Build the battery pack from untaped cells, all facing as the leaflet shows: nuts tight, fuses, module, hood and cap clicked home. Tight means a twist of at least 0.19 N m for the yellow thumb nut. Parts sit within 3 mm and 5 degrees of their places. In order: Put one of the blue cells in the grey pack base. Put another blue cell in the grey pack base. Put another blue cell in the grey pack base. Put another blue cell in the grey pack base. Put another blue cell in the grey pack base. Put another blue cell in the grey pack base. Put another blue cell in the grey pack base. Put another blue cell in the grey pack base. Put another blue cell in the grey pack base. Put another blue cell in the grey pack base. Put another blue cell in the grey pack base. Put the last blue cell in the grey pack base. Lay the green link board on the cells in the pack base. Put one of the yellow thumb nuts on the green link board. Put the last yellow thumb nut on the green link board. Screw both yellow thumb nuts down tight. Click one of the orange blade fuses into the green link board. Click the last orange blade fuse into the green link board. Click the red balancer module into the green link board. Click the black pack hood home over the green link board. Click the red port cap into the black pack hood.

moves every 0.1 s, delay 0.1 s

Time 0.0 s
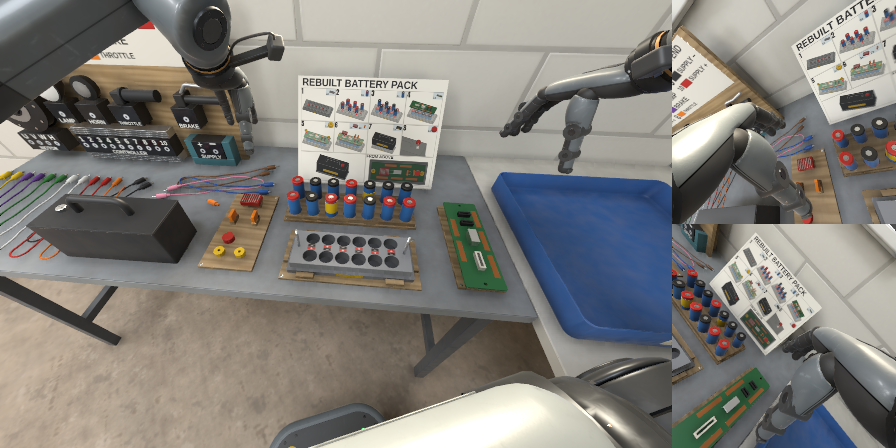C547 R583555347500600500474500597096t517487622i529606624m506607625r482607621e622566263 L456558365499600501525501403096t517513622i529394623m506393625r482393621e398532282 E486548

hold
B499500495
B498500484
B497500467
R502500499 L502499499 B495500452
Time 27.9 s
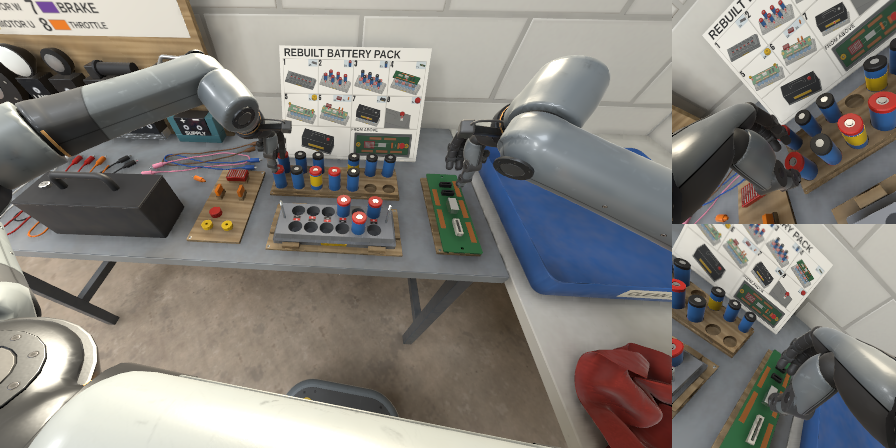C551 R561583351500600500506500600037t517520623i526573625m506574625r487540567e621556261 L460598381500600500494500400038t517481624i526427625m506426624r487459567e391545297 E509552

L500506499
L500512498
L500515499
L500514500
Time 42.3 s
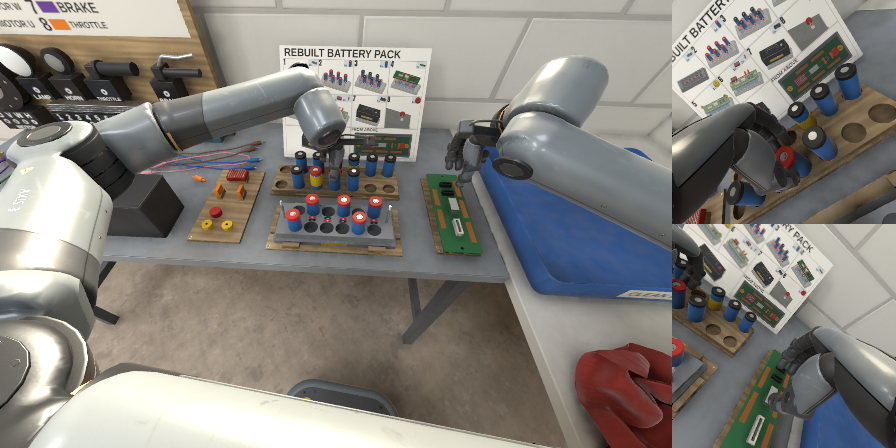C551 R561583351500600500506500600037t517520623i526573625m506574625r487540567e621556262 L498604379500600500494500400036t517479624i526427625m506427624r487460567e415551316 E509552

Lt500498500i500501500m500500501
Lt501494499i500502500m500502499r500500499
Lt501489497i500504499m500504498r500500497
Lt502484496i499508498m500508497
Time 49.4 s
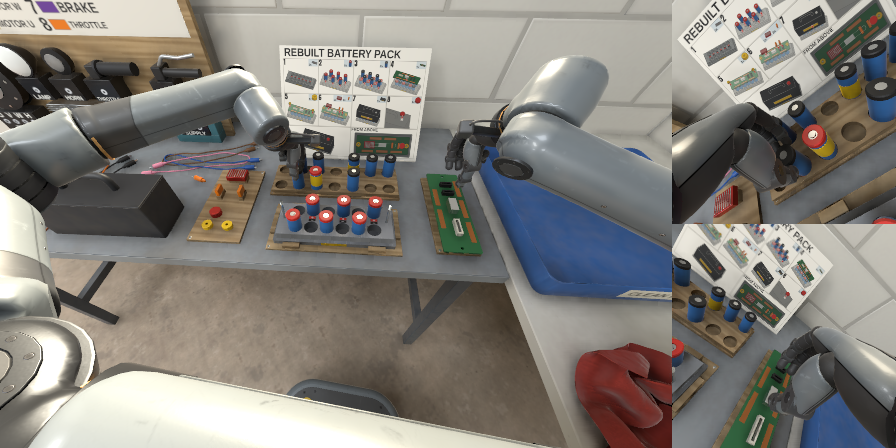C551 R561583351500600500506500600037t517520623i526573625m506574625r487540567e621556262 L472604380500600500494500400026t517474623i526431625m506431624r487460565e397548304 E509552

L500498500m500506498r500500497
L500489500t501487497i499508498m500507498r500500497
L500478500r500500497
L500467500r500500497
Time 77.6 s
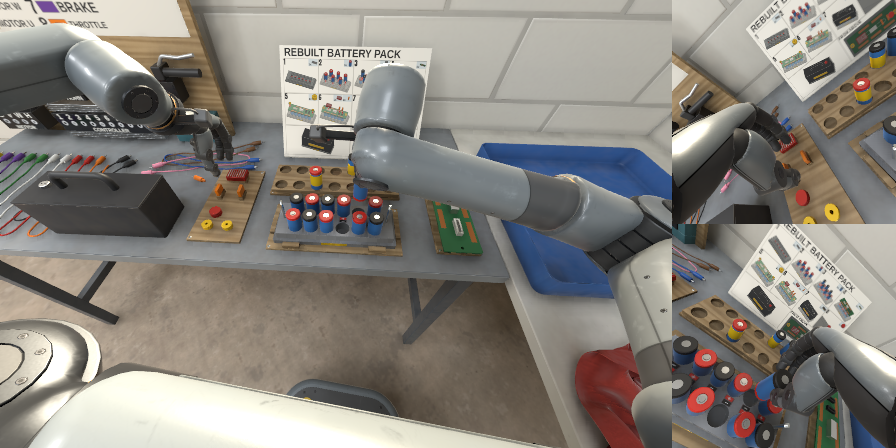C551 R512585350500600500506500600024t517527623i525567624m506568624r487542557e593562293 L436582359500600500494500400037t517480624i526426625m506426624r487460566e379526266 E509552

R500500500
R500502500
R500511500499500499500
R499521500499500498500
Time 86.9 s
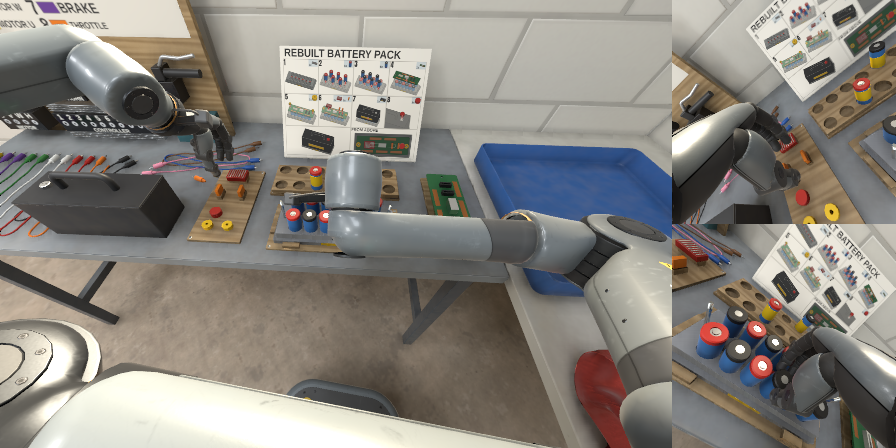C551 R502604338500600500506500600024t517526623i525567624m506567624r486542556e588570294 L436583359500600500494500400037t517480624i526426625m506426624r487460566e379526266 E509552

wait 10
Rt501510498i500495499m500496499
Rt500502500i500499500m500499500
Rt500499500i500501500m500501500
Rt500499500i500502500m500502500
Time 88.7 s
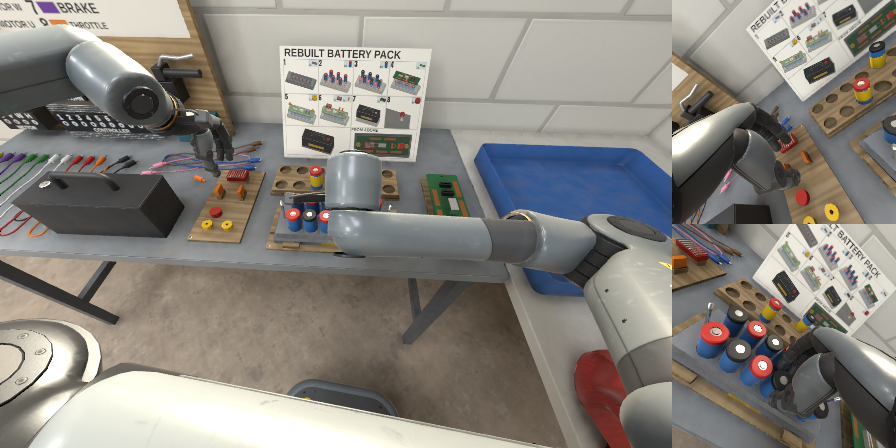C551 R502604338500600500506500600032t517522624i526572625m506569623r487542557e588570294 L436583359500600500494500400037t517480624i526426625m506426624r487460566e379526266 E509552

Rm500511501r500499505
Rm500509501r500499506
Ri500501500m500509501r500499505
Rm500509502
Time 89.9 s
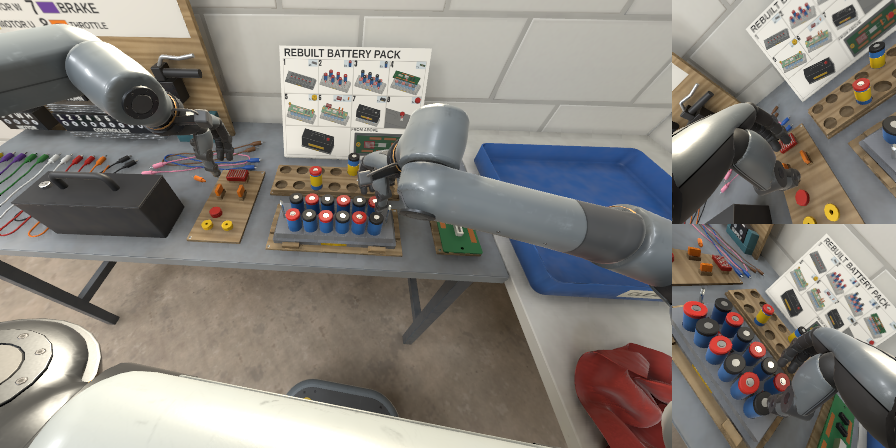C551 R523593344501600499460501591043t517517624i526576625m506577625r487540566e611561277 L436582359500600500494500400037t517480624i526426625m506426624r487460566e378526266 E509552

R552502513500468501500m500499500
R552506513500468500500
R551510514500468500500
R550515514499468500500
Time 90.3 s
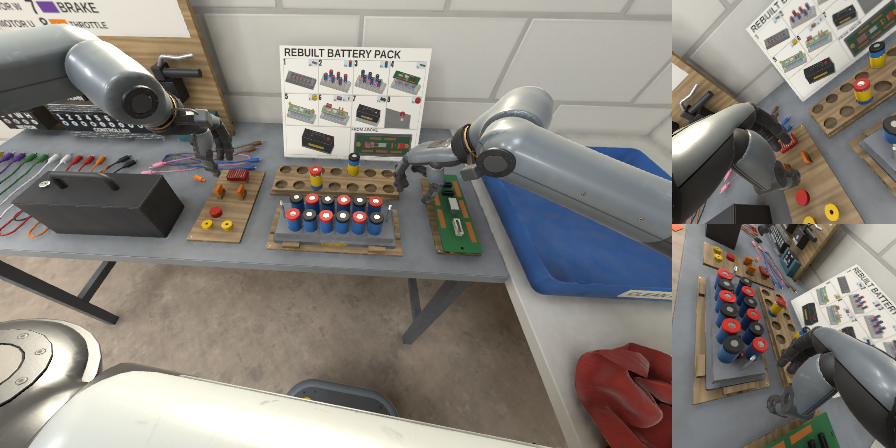C551 R546595350500600500422500562042t517517624i526576625m506576624r487540566e619556265 L436582359500600500494500400037t517480624i526426625m506426624r487460566e379526266 E509552

R549518513499468500500
R547518512500468500500
R543517511500470500500
R532519508500478500500
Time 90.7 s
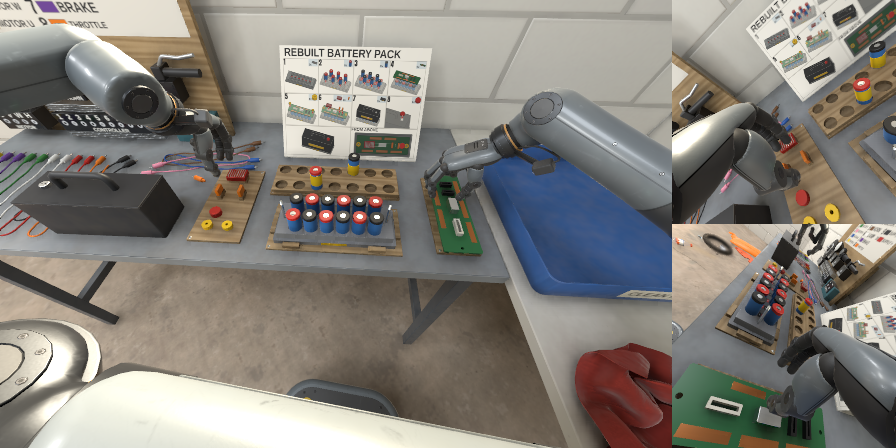C551 R565602355500600500403500525042t517517624i526576625m506576624r487540566e618559267 L436582359500600500494500400037t517480624i526426625m506426624r487460566e379526266 E509552

R519518504500486500500
R508510501
hold
R500500500500500499500
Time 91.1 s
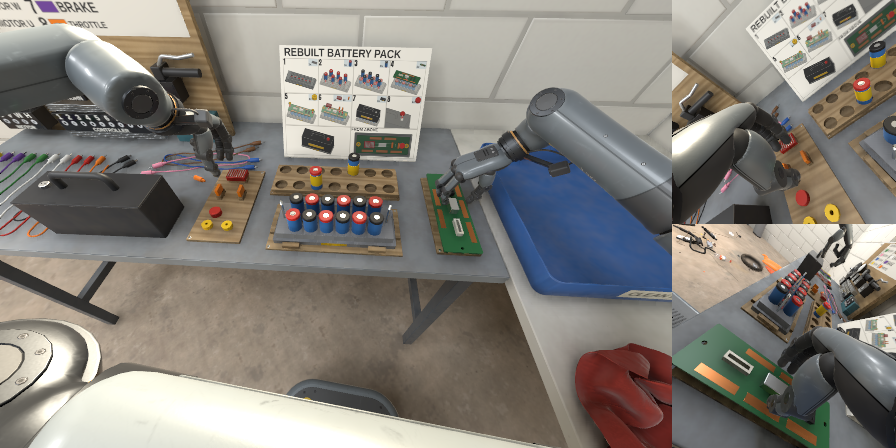C551 R572608357499600500400499508042t517517624i526576625m506576624r487540566e614562272 L436582359500600500494500400037t517480624i526426625m506426624r487460566e379526266 E509552

hold
R500502500
R500507500
R500511500
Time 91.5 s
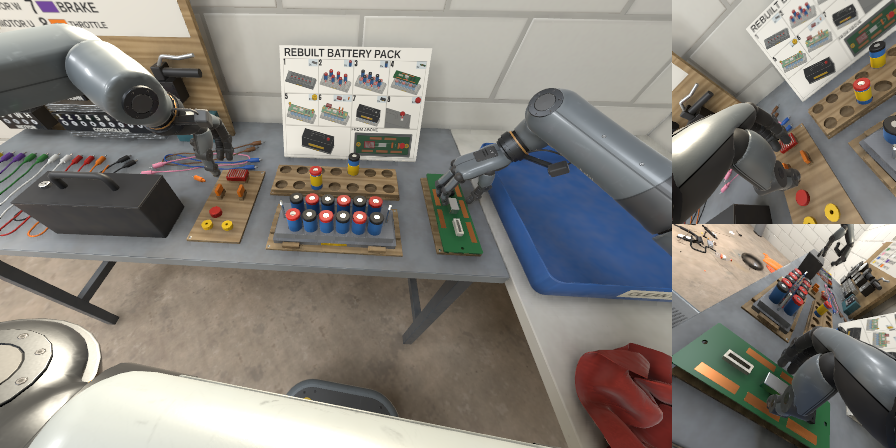C551 R572608357500600500400500507042t517517624i526576625m506576624r487540566e614563272 L436582359500600500494500400037t517480624i526426625m506426624r487460566e379526266 E509552

R500512500
R501511500
hold
R500501500
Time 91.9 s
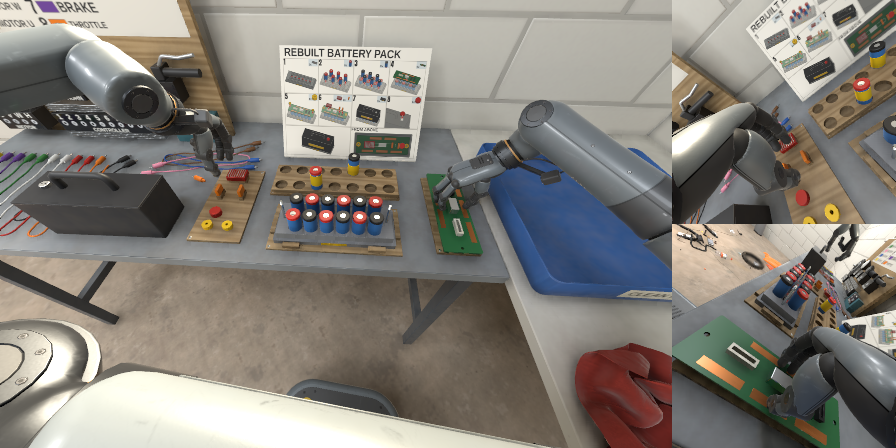C551 R573613357500600500400500508042t517517624i526576625m506576624r487540566e613565272 L436582359500600500494500400037t517480624i526426625m506426624r487460566e379526266 E509552

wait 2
Rt500504500i500496500m500496500
Rt500505500i500495500m500495500
Ri500495500m500495500
Rt500504500i500495500m500495500
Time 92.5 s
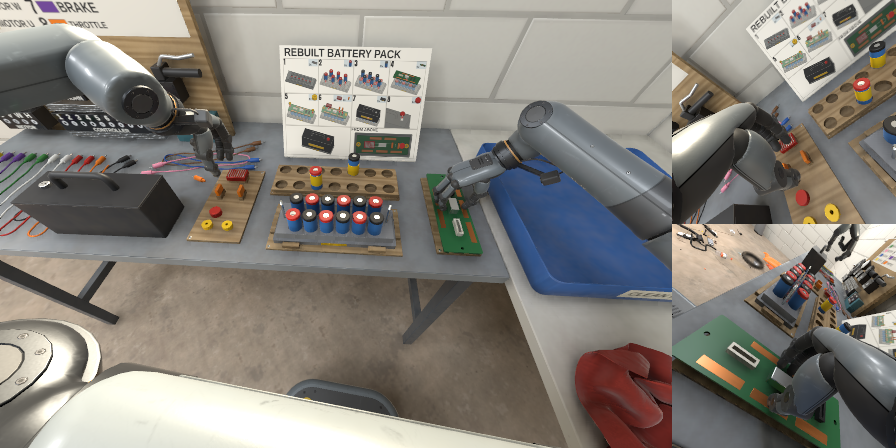C551 R573613357500600500400500508036t517520624i526573625m506573625r487540566e613565272 L436582359500600500494500400037t517480624i526426625m506426624r487460566e379526266 E509552

Rt500504500i500495500m500495500
Rt500504500i500495500m500495500
Rt500504500i500495500m500495500
Rt500504500i500495500m500495500
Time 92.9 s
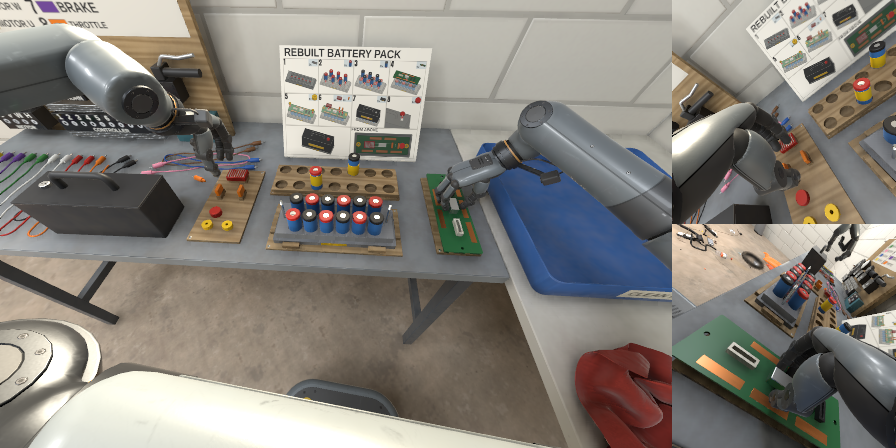C551 R573613357500600500400500508025t517525624i525567625m506567625r487540566e613565272 L436582359500600500494500400037t517480624i526426625m506426624r487460566e379526266 E509552

Rt500504500i500495500m500500499
Rt500505500i500501500m500502500
Rt500501500i500499500m500499500
Rt501513496i499492498m500492498r500500499
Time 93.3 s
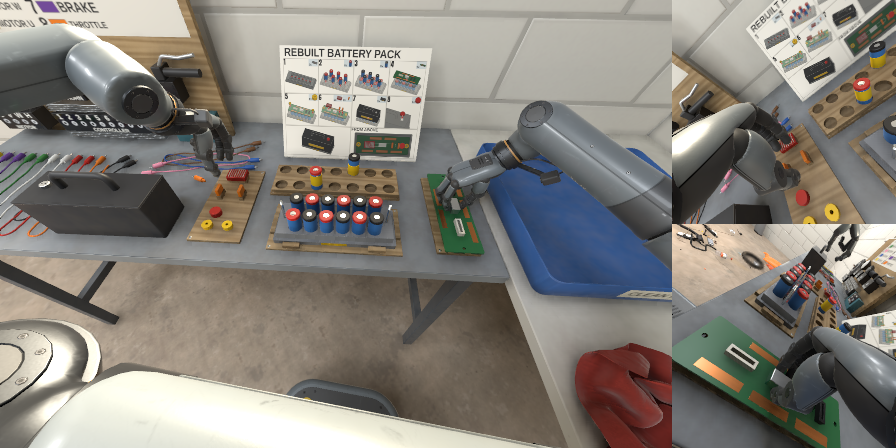C551 R573613357500600500400500508019t517529624i525564625m506565624r487540566e613565272 L436582359500600500494500400037t517480624i526426625m506426624r487460566e379526266 E509552

Rt503524491i499485495m500487495r500500497
Rt504530487i499483493m500485493
R500496500r500500497
R500485500t504530488i499483494m500485494r500500497
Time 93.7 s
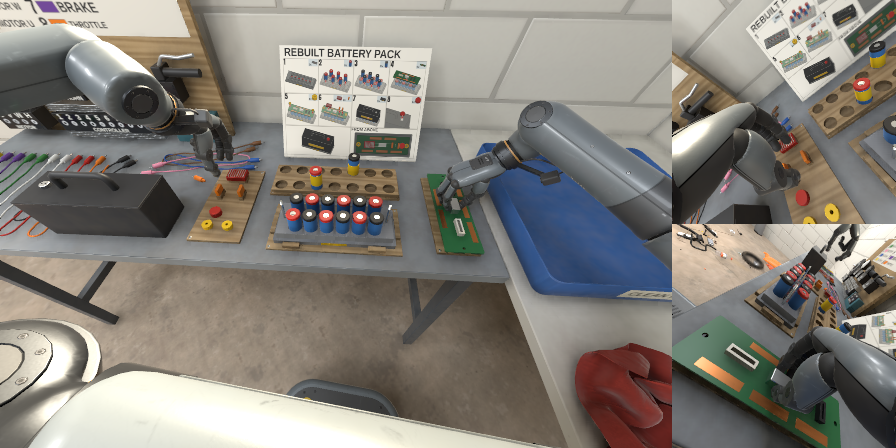C551 R573613357500600500400500508014t517531623i525562624m506562624r487540564e613565272 L436582359500600500494500400037t517480624i526426625m506426624r487460566e379526266 E509552

R496473500500503500500t504529488r500500497
R488464498500511500500r500500497
R479461496500519500500e511481488
R473466495500523499500r500501497
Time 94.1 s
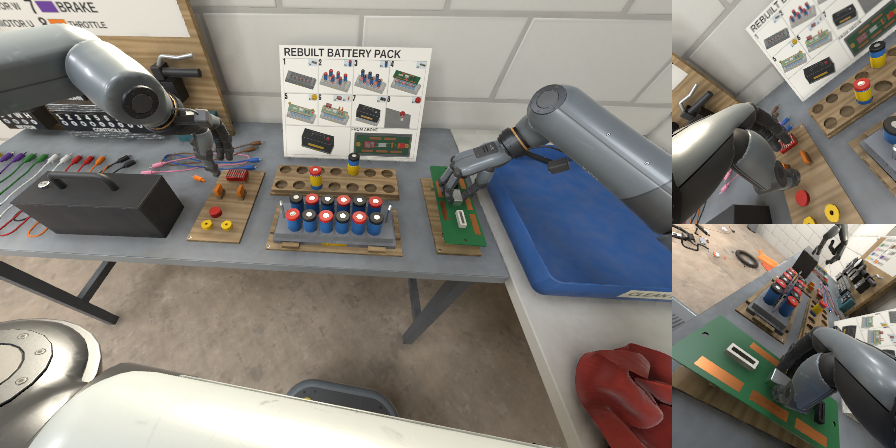C551 R570603357500600500401500515014t517531623i525562625m506562625r487540560e615561271 L436582359500600500494500400037t517480624i526426625m506426624r487460566e379526265 E509552

R469473494500524500500
R463482494500524501500
R459491494500524500500r500501499
R457497493501525500500
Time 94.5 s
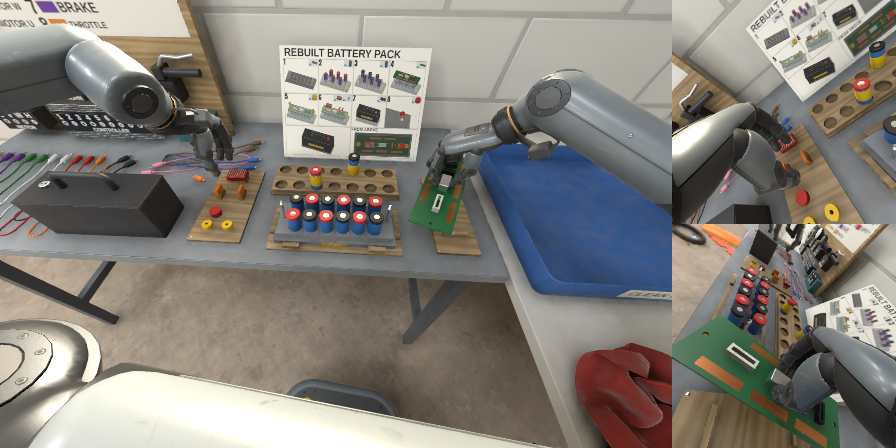C551 R554591354500600499415501553014t517531623i525562625m506562625r487541557e618554267 L436582359500600500494500400037t517480624i526426625m506426624r487460566e379526266 E509552

R456498492501525500500
R454499492500525501500
R454499493500525501500
R454500493501525500500
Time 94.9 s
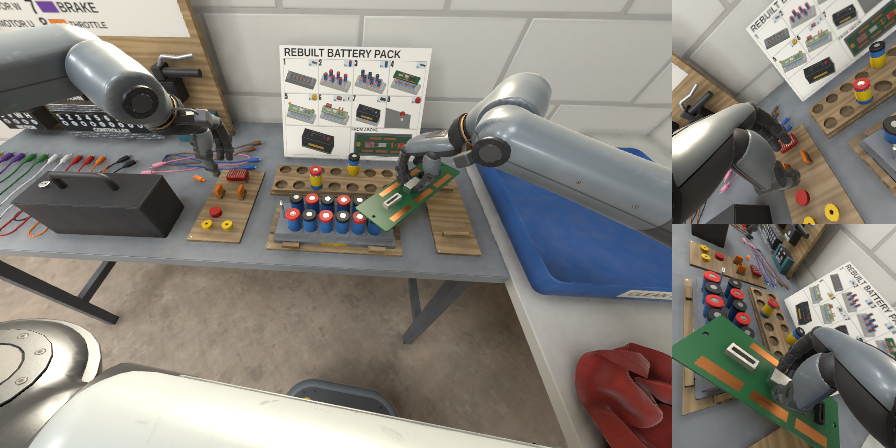C551 R534591351500600499441501580014t517531623i525562625m506562625r487542557e615556273 L436582359500600500494500400037t517480624i526426625m506426624r487460566e379526266 E509552

R454499493501524500500
R454499492500524500500
R455499492500525500500
R455499493500525500500
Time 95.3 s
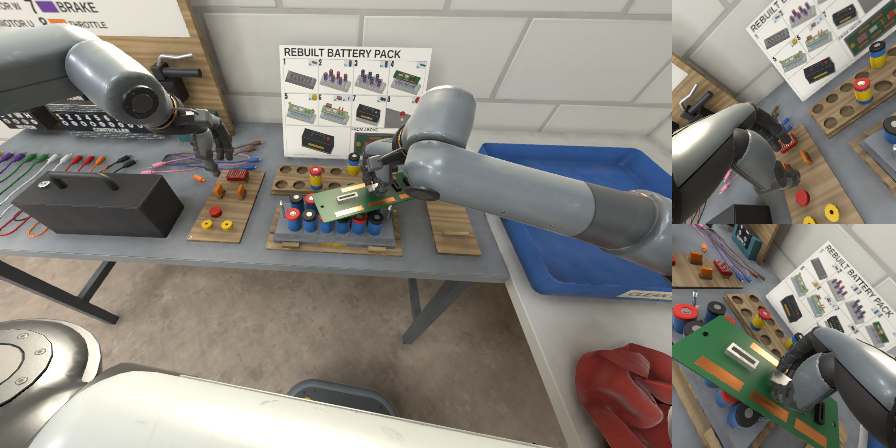C551 R514591347500600499474501596014t517531623i525562625m506562625r487542557e600560288 L436582359500600500494500400037t517480624i526426625m506426624r487460566e379526266 E509552

R458501493500523500500
R469506494501516500500
R480508496501510500500
R493504498500505500500
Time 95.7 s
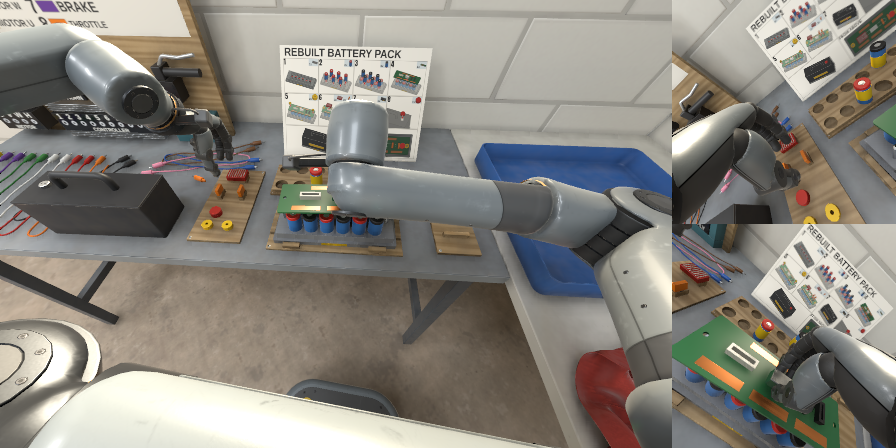C551 R499593345500600500503500600014t517531623i525562625m506562625r487542557e585562298 L436583359500600500494500400037t517480624i526426625m506426624r487460566e379526266 E509552

R499501499
hold
hold
R500502501501499500500
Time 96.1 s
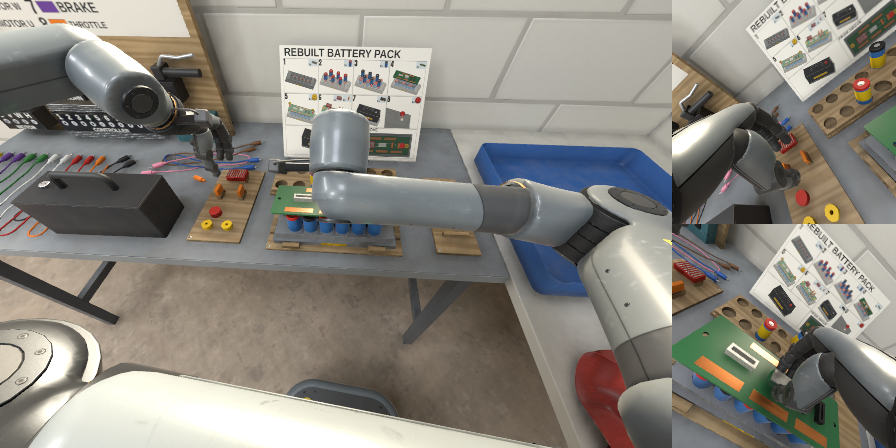C551 R497594344500600500506500600014t517531623i525562625m506562625r487542557e583562298 L436582359500600500494500400037t517480624i526426625m506426624r487460566e379526266 E509552

R500504502
R501505502e501498500
R500505501
R500506500
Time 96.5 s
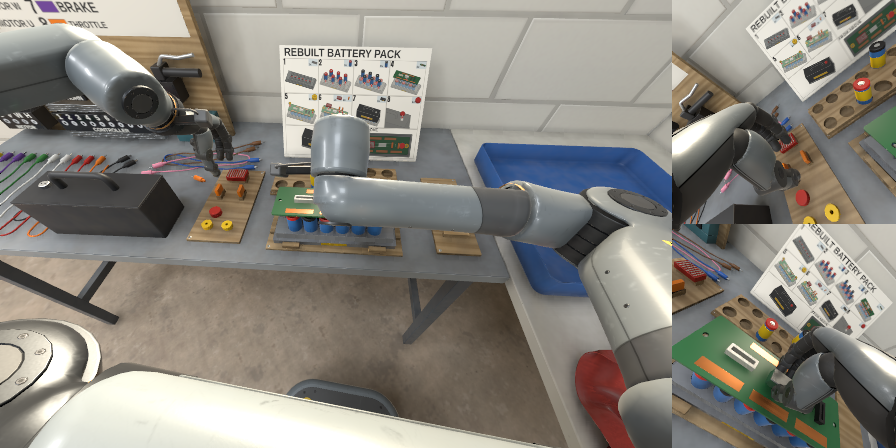C551 R497596345500600501505499600014t517531623i525562625m506562625r487542557e584562298 L436582359500600500494500400037t517480624i526426625m506426624r487460566e379526266 E509552

R500506499
hold
hold
R500501500t503523492i499487495m500489495 L498511493t500499500i500501500
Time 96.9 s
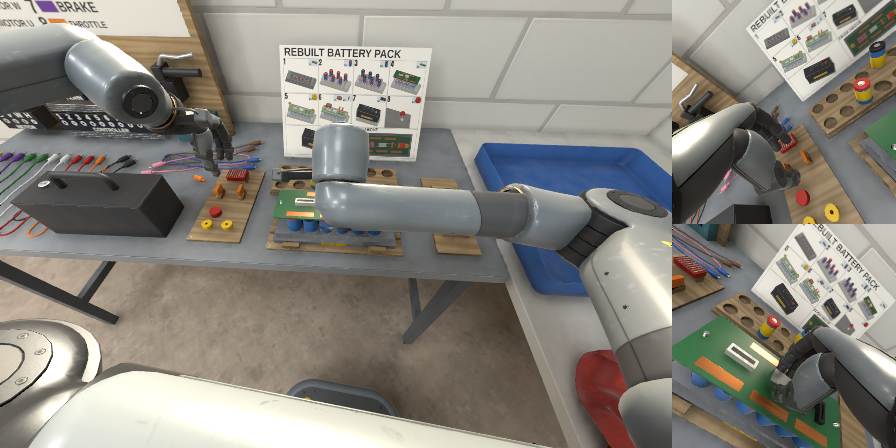C551 R497598345500600501505499600014t517531623i525561625m506562625r487542557e584563298 L436582359500600500494500400037t517480624i526426625m506426624r487460566e379526266 E509552

R500498500t501508498i500495499m500496499 L496522486
R502487499t500499500i500501500m500501500 L495531481
R507475499500498500500t500499500i500501500m500501500 L494537478
R523476499500489500500t500499500i500502500m500502500 L494539477
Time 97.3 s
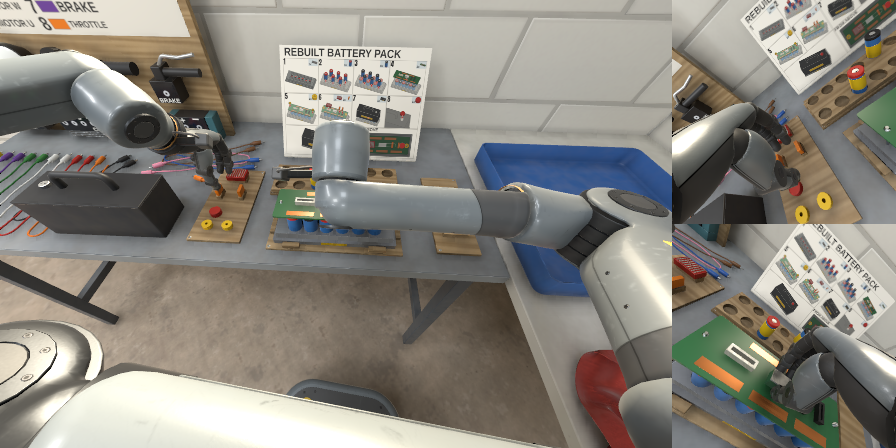C551 R498594345500600501505499600017t517529624i525563625m506563625r487542557e585561297 L434593353500600500494500400036t517479624i526427625m506426624r487460566e379524260 E509552

R540485497500480500500t500499500i500503500m500502500 L495537477
R550492496500476500500t500493500i501508500m500508500r500499505e555493461 L497531483
R552494497500476500500t500488500i501512500m500512500r500498506e551490456 L499524491
R551495497499476500500t500490500r500498506e545488453 L499514496
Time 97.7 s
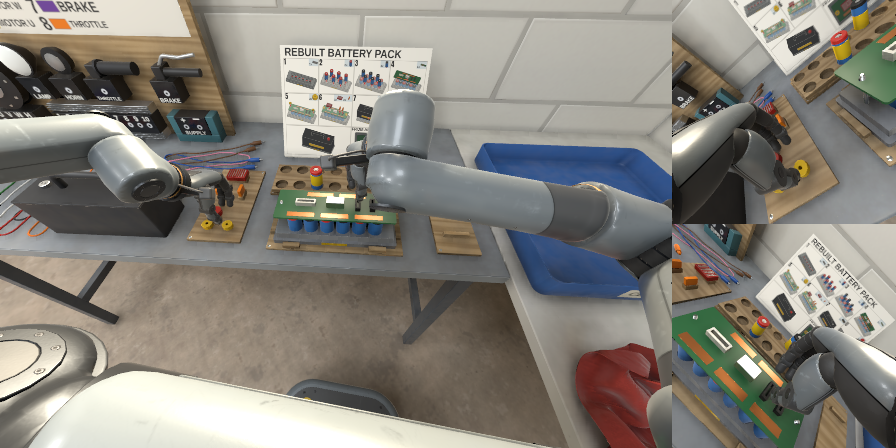C551 R515588344500600501475499597027t517525624i525569625m506568625r487541560e607558282 L432608345500600500494500400036t517479624i526427625m506426624r487460566e378523259 E509552

R549495497499477500500t500495500r500499505 L499505499
R550495496499477500500
R550496496499477499500r500500502
R551495497499476499500 L500499500
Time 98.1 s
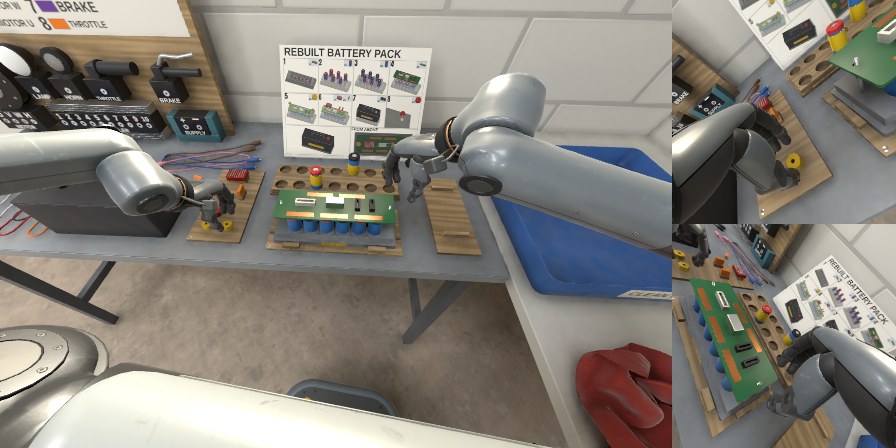C551 R535586343500600501447499585042t517518624i526576625m506576625r487540565e619553267 L432611344500600500494500400036t517479624i526427625m506426624r487460566e379524259 E509552

R551495498499476500500r500500501
R550495498499476500500
R550495497499476500500
R551495496499476500500
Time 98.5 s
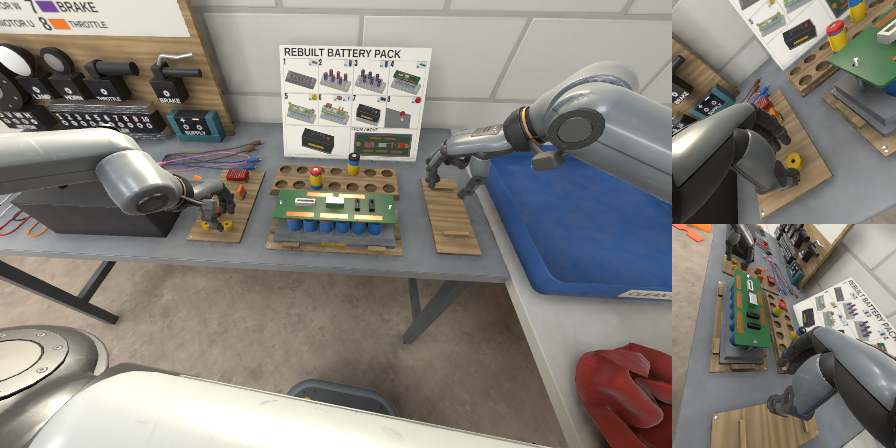C551 R559583341500600501418500557042t517518624i526576625m506576625r487540567e625547252 L432611344500600500494500400036t517479624i526427625m506426624r487460566e378524259 E509552

R551495496499476500500
R550496497498476500500
R548496497498477500500e497501511
R540497497498481500500e497501512
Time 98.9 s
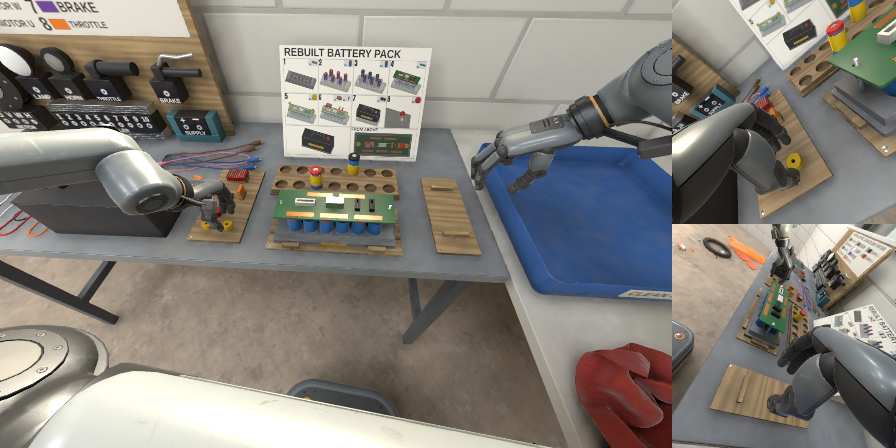C551 R579581340500600501404499528042t517518624i526576625m506576625r487540567e625548252 L432611344500600500494500400036t517479624i526427625m506426624r487460566e378524259 E509552

R531498498499485499500
R517500499499491499500
hold
hold
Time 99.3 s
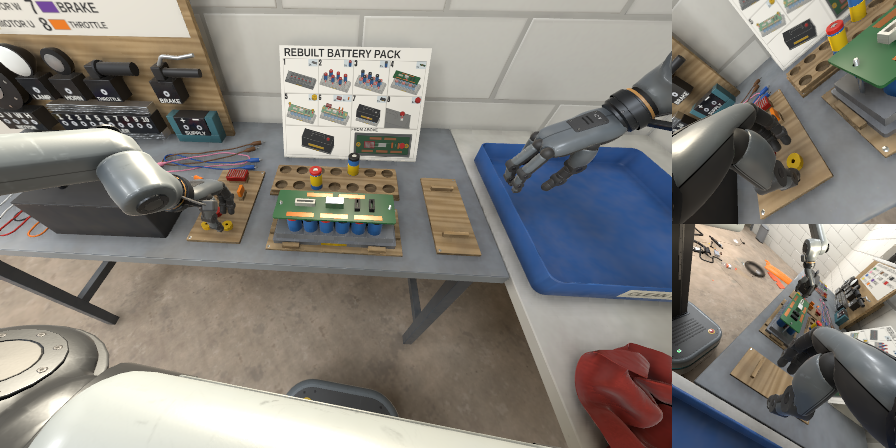C551 R593580339499600501400499506042t517518624i526576625m506576625r487540567e623549255 L432611344500600500494500400036t517479624i526427625m506426624r487460566e378524259 E509552

hold
L500506500
L500512500
L499514500
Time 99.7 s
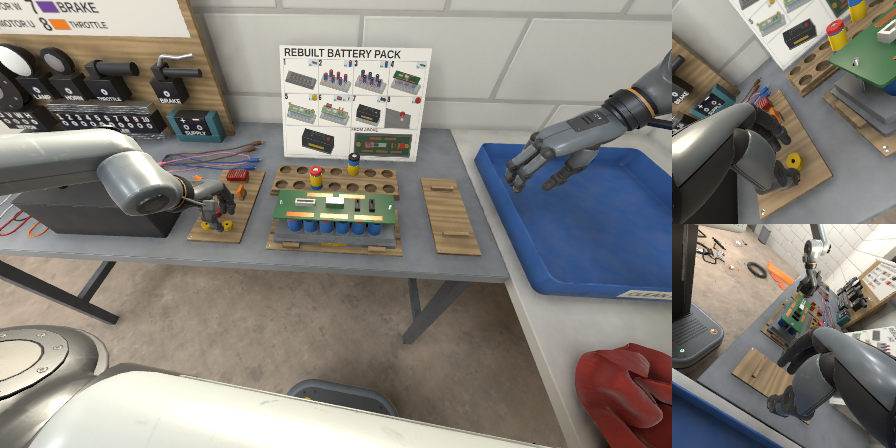C551 R593580339500600500400500506042t517518624i526576625m506576625r487540567e623549256 L432612344500600500494500400036t517479624i526427625m506426624r487460566e378524260 E509552

L499512500
L500507499
hold
hold
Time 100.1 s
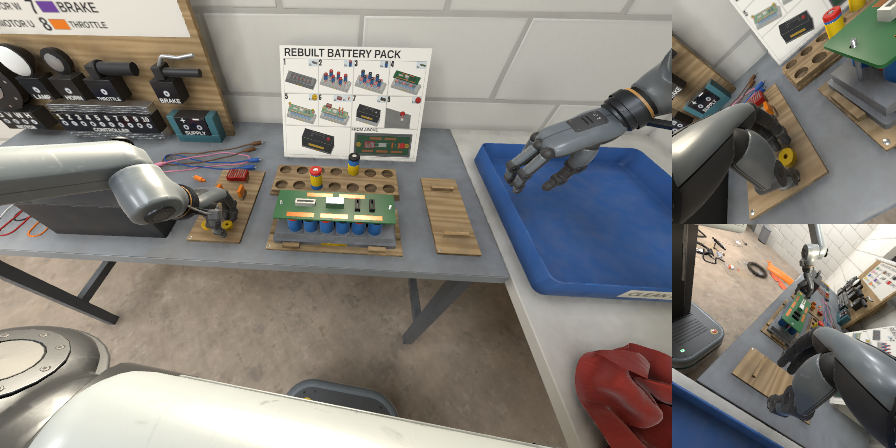C551 R593580339500600500400500506042t517518624i526576625m506576625r487540567e623549256 L432617344500600500494500400036t517479624i526427625m506426624r487460566e378526262 E509552

hold
L500500500t500497500i500503500m500502500
Lt500495500i500505500m500504500
Li500505500m500504500
Lt500496500i500505500m500504500
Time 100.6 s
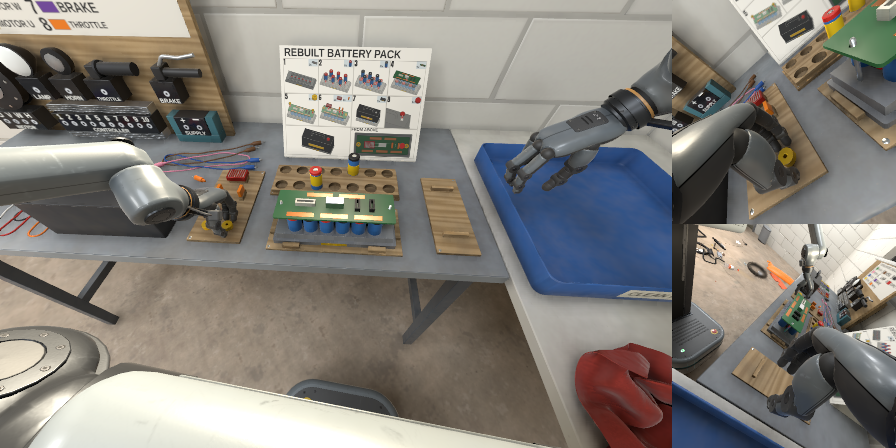C551 R593580339500600500400500506042t517518624i526576625m506576625r487540567e623549256 L432617344500600500494500400031t517476624i526430625m506428624r487460566e378526262 E509552

Lt500496500i500505500m500504500
Lt500496500i499505500m500504500
Lt500496500i499506500m500504500
Lt500501500i500500499m500504501
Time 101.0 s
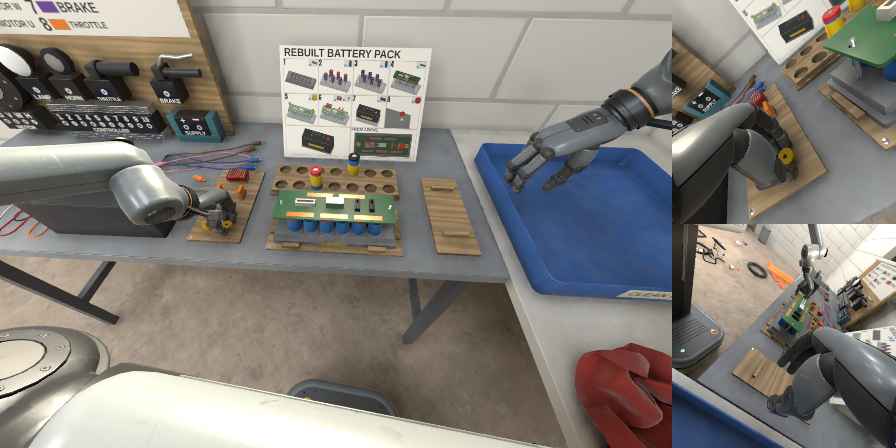C551 R593580339500600500400500506042t517518624i526576625m506576625r487540567e623549256 L432617344500600500494500400021t517472624i525435625m506434624r487460566e378526262 E509552

Li500500499m500504500
Lm500505500
Lt501492499i500504500m500502499
Lt501482495i499508498m500505497r500499498
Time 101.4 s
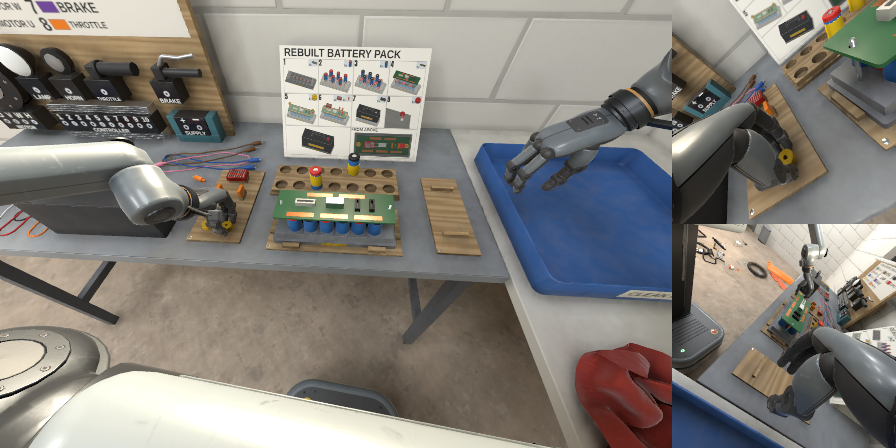C551 R593580339500600500400500506042t517518624i526576625m506576625r487540567e623549256 L432617344500600500494500400021t517474624i525436624m506438625r487460566e378526262 E509552

L500498500t502478493i499510497m500507496r500500497
L500488500t502481494r500500497
L502475500500499500500i499511497m500509497r500500497
L514468500500496500500r500500497
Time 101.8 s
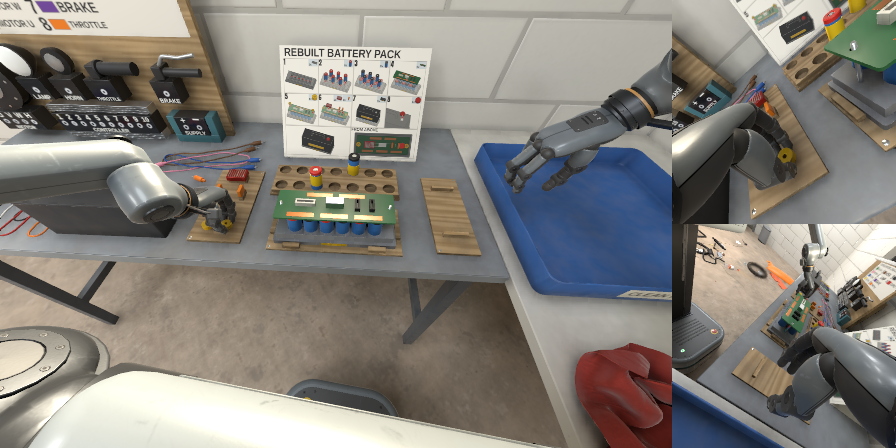C551 R593580339500600500400500506042t517518624i526576625m506576625r487540567e624549256 L432613344500600500494500400017t516470623i525436625m506437624r487460563e379524259 E509552

L528464500500493500500r500500497
L537466500500490500500t503480493i499512496m500510495r500500497
L541468501500489500500t503477492i499513495m500511495
R500500500 L543472501500489500500t503475491i499514495m500512494r500499498e508518545
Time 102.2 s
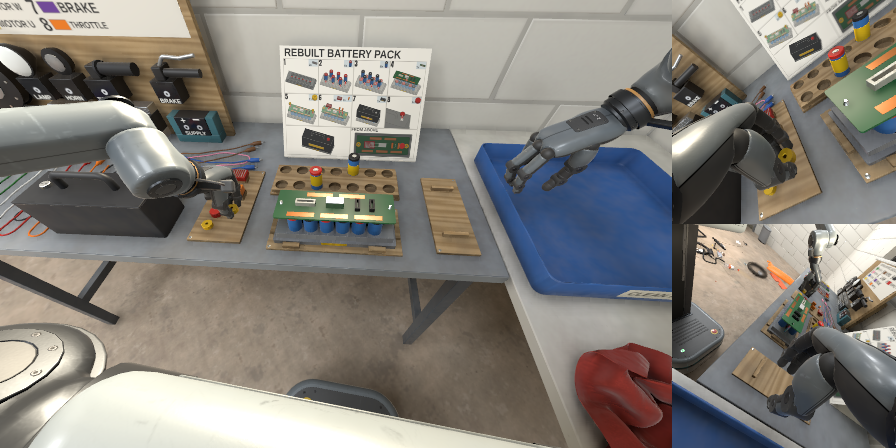C551 R593580339500600500400500506042t517518624i526576625m506576625r487540567e623549256 L444598344500600500506500400016t516470623i525437625m506438624r487459559e379527267 E509552

L545476500500488500500m500512495r500499498
L549484500500488501500
L552492500500489501500r500499499
L553495500500489500500
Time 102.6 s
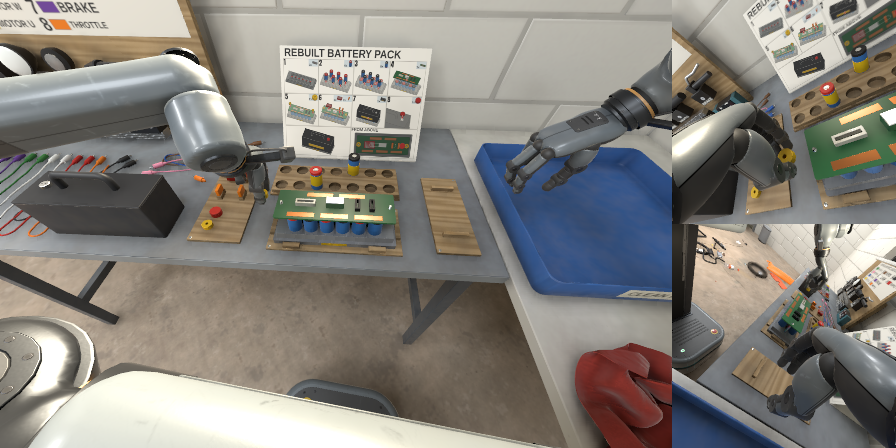C551 R593580339500600500400500506042t517518624i526576625m506576625r487540567e624549256 L462589344500600500522500403016t516470623i525437624m506438624r487459557e385534286 E509552

L552496500500488500500
L553498499500488501500e557506548
L553499499500489500500e562490538
L554500499500489500500e561477528
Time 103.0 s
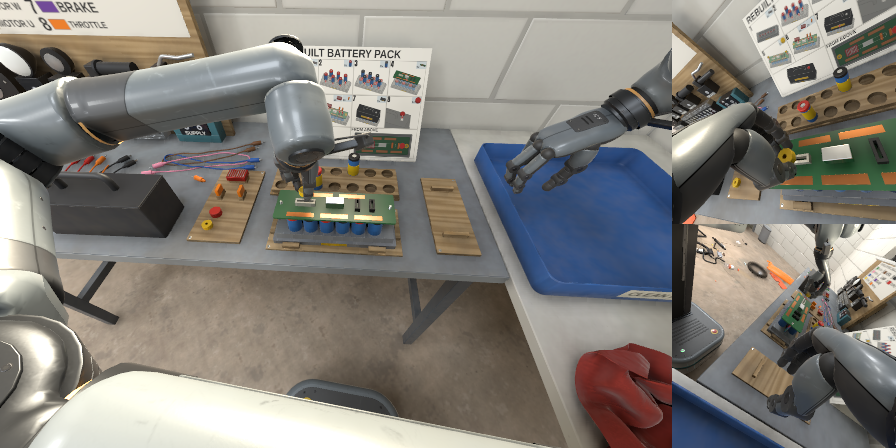C551 R593580339500600500400500506042t517518624i526576625m506576625r487540567e624549256 L489588344500600500541500409016t516470623i525437624m506438624r487458557e414539314 E509552

L552500499500489500500e562474519
L553501499500489500500e564475512
L552502499500489500500e564477505
L549503499500489500500t505475491e561479498
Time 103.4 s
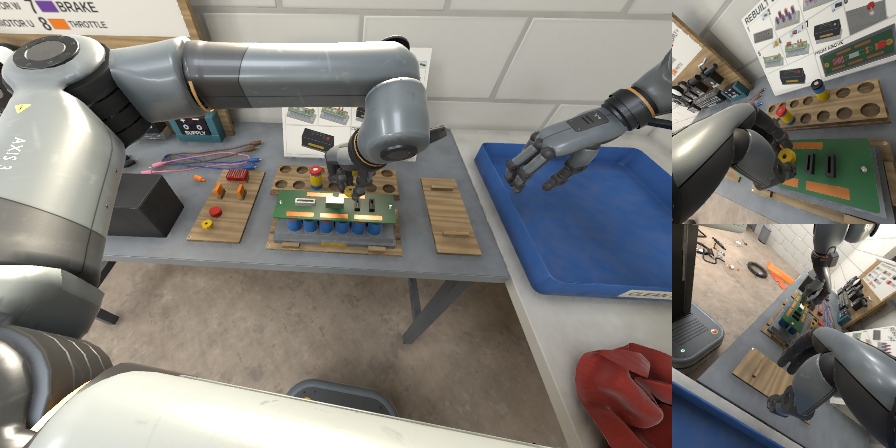C551 R593580339500600500400500506042t517518624i526576625m506576625r487540567e623549256 L512588344499600500557500418016t516470623i525437624m506438624r487458557e442528320 E509552

L545506499500490499500e557482493
L528512499500494499500e537489493
L512516499
L503511500500500499500
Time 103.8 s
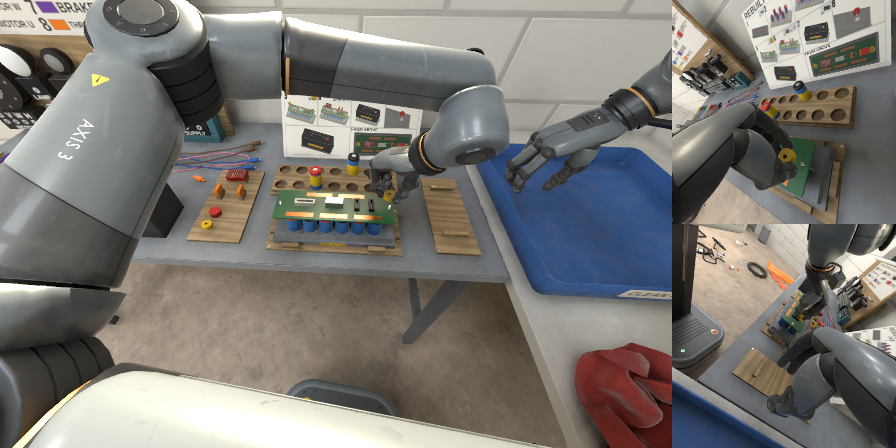C551 R592580339500600500400500506042t517518624i526576625m506576625r487540567e623549256 L528592344499600500567501425016t517470623i525437624m506438624r487458557e459523318 E509552

Lt503477493i499512496m500510496r500499499
L499501500t503482495i499510497m500507497
hold
hold
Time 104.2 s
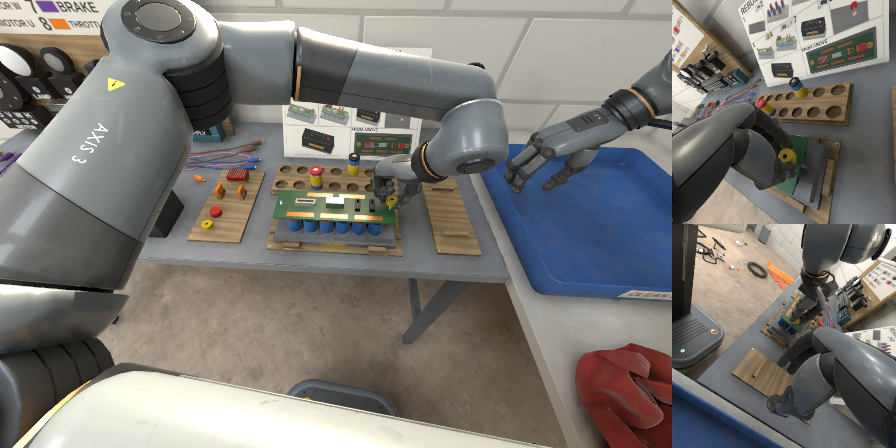C551 R593580339500600500400500506042t517518624i526576625m506576625r487540567e623549256 L529594344500600500566500425016t517471624i525437625m506438624r486457556e460524318 E509552

hold
L499501500
L499503499
L499505499
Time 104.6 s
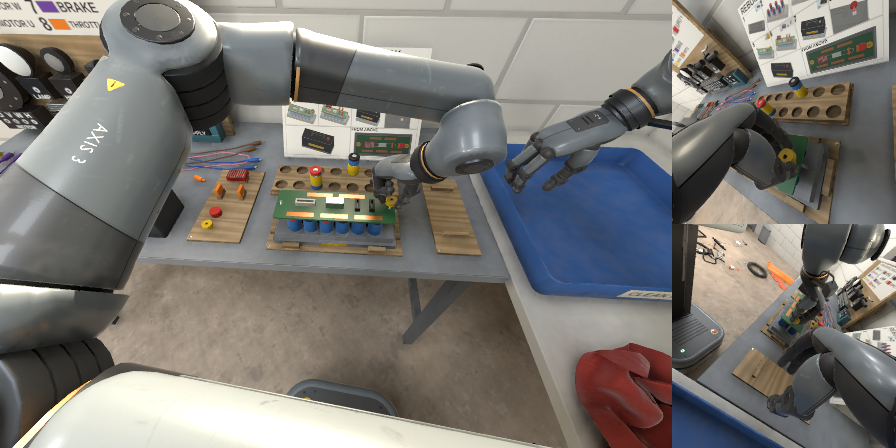C551 R593580339500600500400500506042t517518624i526576625m506576625r487540567e623549256 L528595344500600500566500425017t517471624i525437625m506438624r486457556e460524318 E509552

L500505500
L500503500
Lt502479493i499512496m500509496
Lt503476492i499513496m500510496
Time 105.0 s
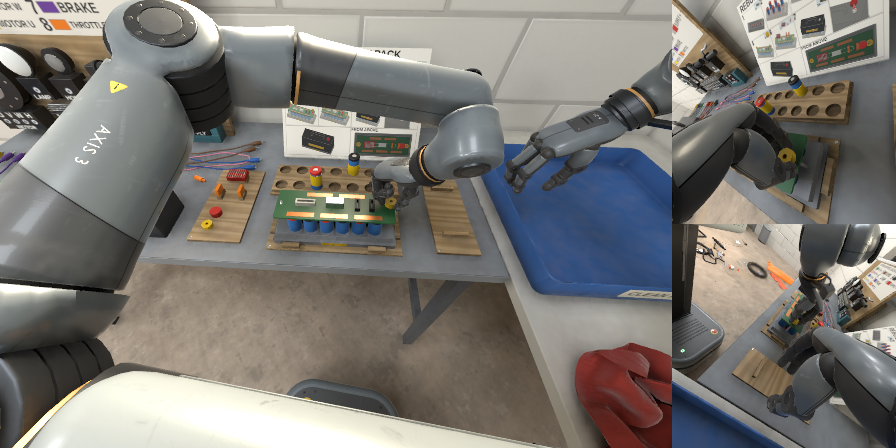C551 R593580339500600500400500506042t517518624i526576625m506576625r487540567e624549256 L528596344500600500566500425017t517471624i525437625m506438624r486457556e460525319 E509552

Lt503474491i499514495m500511496
hold
L500499501m500511495
L500496501
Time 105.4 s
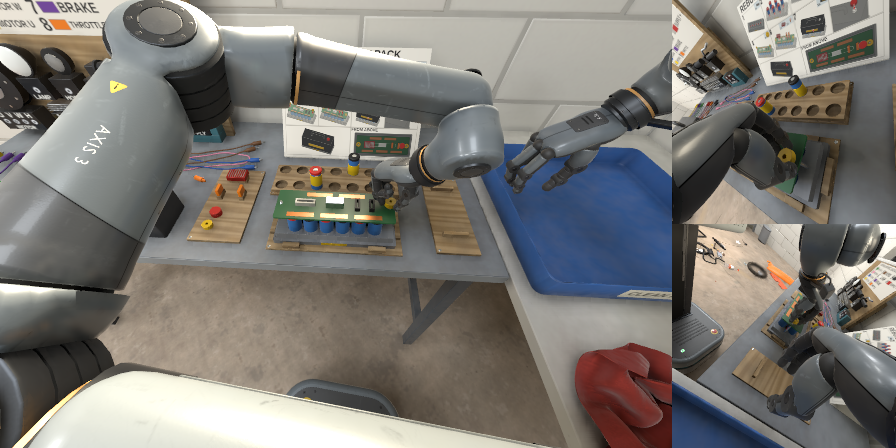C551 R593580339500600500400500506042t517518624i526576625m506576625r487540567e623549256 L528596344500600500566500425016t516470624i525437624m506438625r486457556e460524319 E509552

Lt504477493i499513496m500510496
Lt503482495i499510497m500507497
hold
Lt503482494
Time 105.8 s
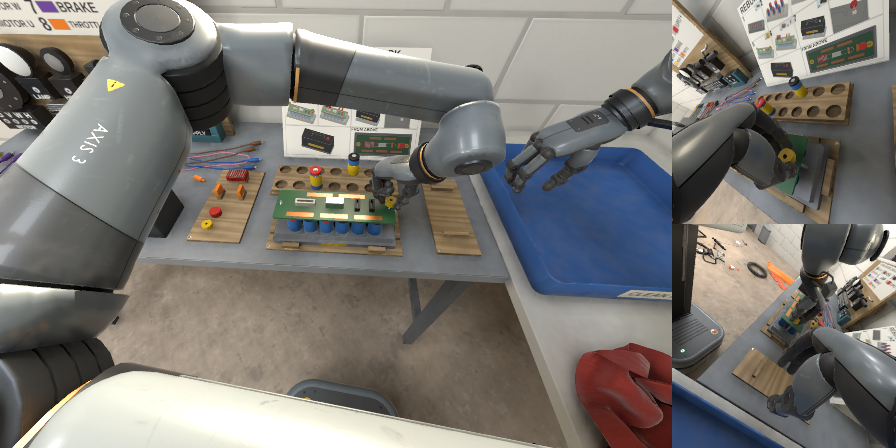C551 R593580339500600500400500506042t517518624i526576625m506576625r487540567e623549256 L528595344500600500566500425016t516471624i525437625m506438625r486457556e460524318 E509552

hold
L500501500
L500503500
L500504500
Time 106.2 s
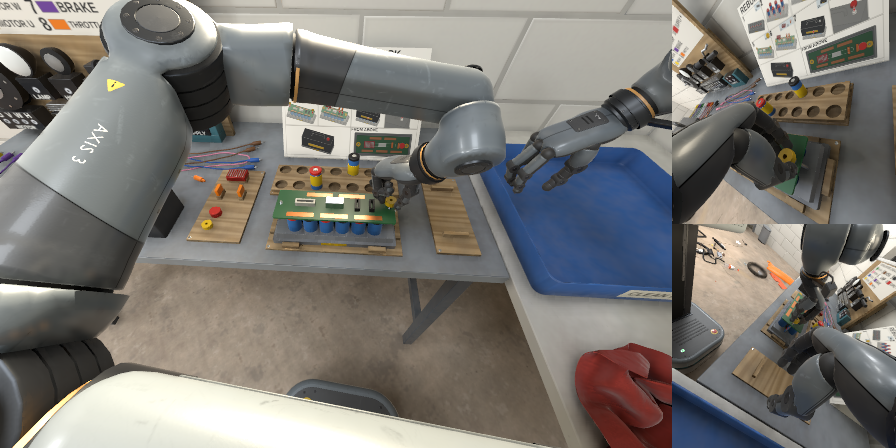C551 R593580339500600500400500506042t517518624i526576625m506576625r487540567e623549256 L528595344500600500566500425017t517471624i525437625m506438625r486457556e460524318 E509552

L500504500
L500503500
hold
Lt502479494i499512496m500508497
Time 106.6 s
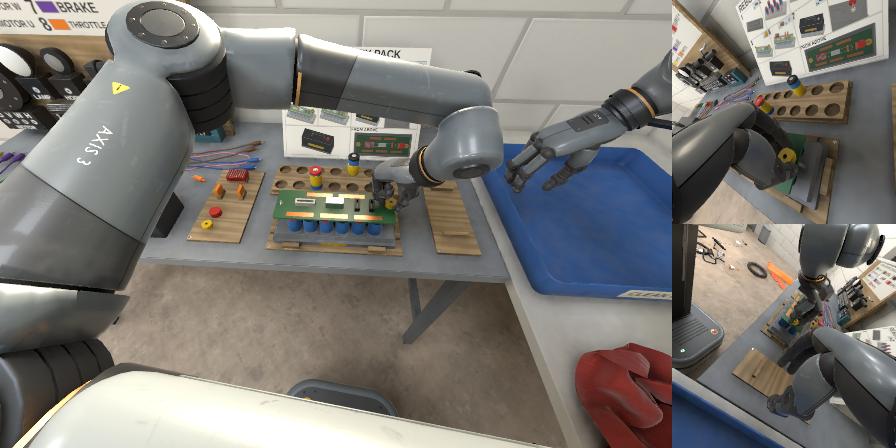C551 R593580339500600500400500506042t517518624i526576625m506576625r487540567e623549256 L528596344500600500566500425018t517472624i525437625m506438624r486457556e460525319 E509552

Lt503477492i499514495m500509496
Lt502481494i499511496m500508497
Lt501494498i500503499m500503499
L499500499t500501500i500499500m500499500
Lt500501500i500499500m500498500
Lt500501500i500498500m500498500
L500500500t500502500i500498500m500498500
Lt500505500i501494500m500494500r500501502
Lt500508500i501492500m500491500r500502506
Lt500505500i501494500r500503506
